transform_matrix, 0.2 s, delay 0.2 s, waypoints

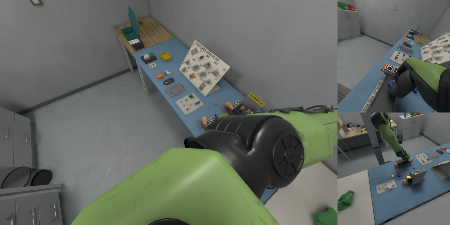R 171 -469 110, -2 28 -96, 100 5 0, 6, tips 15 32 124, 16 60 125, 7 45 63, -10 43 56. Base. Camera 105 -36 839, 40 -26 -88, -54 -84 0
matrix: -0.048 0.999 -0.018 0.171 0.958 0.051 0.283 -0.469 0.283 -0.004 -0.959 0.110; gripper: 0.006; thumb: 0.015 0.032 0.124; index: 0.016 0.060 0.125; middle: 0.007 0.045 0.063; ring: -0.010 0.043 0.056
base: 0.000 0.000 0.000

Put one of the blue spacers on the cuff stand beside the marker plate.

matrix: -0.024 1.000 -0.012 0.170 0.958 0.027 0.284 -0.469 0.284 -0.005 -0.959 0.109; gripper: 0.000; thumb: 0.016 0.044 0.120; index: 0.018 0.048 0.121
base: 0.000 0.000 0.001
